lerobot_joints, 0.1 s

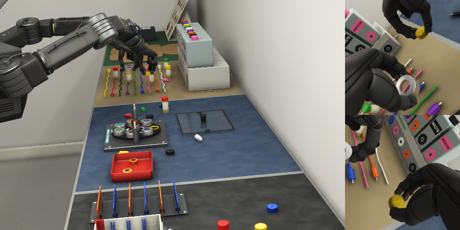R joints 112 6 -119 64 93 -52 53, 667 9 113, 0 0 -100, 99 15 0, 18, tips 13 23 104, 20 54 106, 5 54 104, -8 35 47, -18 35 43. L joints 103 33 -102 74 101 -52 1, 652 122 114, 0 0 -100, -78 63 0, 29, tips 12 -18 105, 20 -59 105, 5 -59 105, -8 -36 47, -19 -35 42. Torso joints 625. Base. Camera -470 -1885 604, 52 80 -29, 82 -56 -7
{"right_j1.pos": 112.0, "right_j2.pos": 6.3, "right_j3.pos": -118.9, "right_j4.pos": 64.0, "right_j5.pos": 92.6, "right_j6.pos": -51.8, "right_j7.pos": 52.7, "right_grip.pos": 23, "right_thumb_x.pos": 12.9, "right_thumb_y.pos": 23.0, "right_thumb_z.pos": 104.1, "right_index_x.pos": 19.8, "right_index_y.pos": 54.2, "right_index_z.pos": 105.6, "right_middle_x.pos": 5.2, "right_middle_y.pos": 54.0, "right_middle_z.pos": 104.4, "right_ring_x.pos": -8.4, "right_ring_y.pos": 35.3, "right_ring_z.pos": 47.1, "right_little_x.pos": -18.2, "right_little_y.pos": 34.7, "right_little_z.pos": 42.6, "left_j1.pos": 103.3, "left_j2.pos": 33.2, "left_j3.pos": -101.6, "left_j4.pos": 73.8, "left_j5.pos": 101.1, "left_j6.pos": -52.0, "left_j7.pos": 0.9, "left_grip.pos": 36, "left_thumb_x.pos": 12.3, "left_thumb_y.pos": -17.6, "left_thumb_z.pos": 104.8, "left_index_x.pos": 20.2, "left_index_y.pos": -59.4, "left_index_z.pos": 105.3, "left_middle_x.pos": 5.5, "left_middle_y.pos": -59.1, "left_middle_z.pos": 105.1, "left_ring_x.pos": -8.3, "left_ring_y.pos": -36.3, "left_ring_z.pos": 46.7, "left_little_x.pos": -18.6, "left_little_y.pos": -34.8, "left_little_z.pos": 42.4, "t1.pos": 624.9, "forward.pos": 0.0, "left.pos": 0.0, "turn_left.pos": 0.0}

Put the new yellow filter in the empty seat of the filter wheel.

{"right_j1.pos": 112.1, "right_j2.pos": 4.4, "right_j3.pos": -119.7, "right_j4.pos": 61.9, "right_j5.pos": 92.2, "right_j6.pos": -53.2, "right_j7.pos": 55.9, "right_grip.pos": 4, "right_thumb_x.pos": 13.9, "right_thumb_y.pos": 33.5, "right_thumb_z.pos": 101.6, "right_index_x.pos": 18.9, "right_index_y.pos": 46.4, "right_index_z.pos": 103.3, "right_middle_x.pos": 5.2, "right_middle_y.pos": 49.6, "right_middle_z.pos": 102.6, "right_ring_x.pos": -8.5, "right_ring_y.pos": 35.2, "right_ring_z.pos": 47.2, "right_little_x.pos": -17.7, "right_little_y.pos": 33.9, "right_little_z.pos": 43.2, "left_j1.pos": 103.3, "left_j2.pos": 33.2, "left_j3.pos": -101.6, "left_j4.pos": 74.0, "left_j5.pos": 101.0, "left_j6.pos": -51.9, "left_j7.pos": 1.0, "left_grip.pos": 17, "left_thumb_x.pos": 13.5, "left_thumb_y.pos": -33.6, "left_thumb_z.pos": 101.5, "left_index_x.pos": 18.6, "left_index_y.pos": -49.9, "left_index_z.pos": 103.1, "left_middle_x.pos": 5.4, "left_middle_y.pos": -52.8, "left_middle_z.pos": 103.1, "left_ring_x.pos": -8.4, "left_ring_y.pos": -35.8, "left_ring_z.pos": 46.3, "left_little_x.pos": -18.3, "left_little_y.pos": -34.8, "left_little_z.pos": 42.3, "t1.pos": 624.7, "forward.pos": 0.0, "left.pos": 0.1, "turn_left.pos": 0.0}
